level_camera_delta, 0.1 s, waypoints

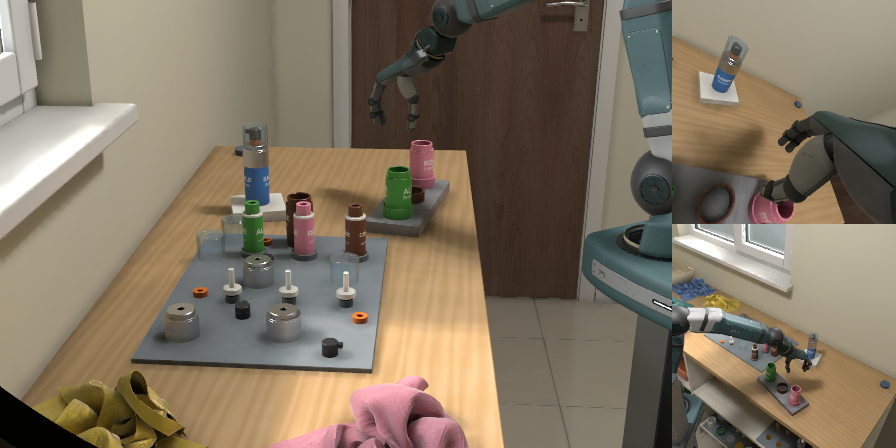R 108 447 1725, 0 100 0, -74 0 67, 57, tips 15 11 124, 24 82 125, 6 82 125. Base. Camera 1411, 0 35 94, 100 1 0

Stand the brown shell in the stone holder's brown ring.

R454494461500488500501t500500500i500500500m500500500 B500500499
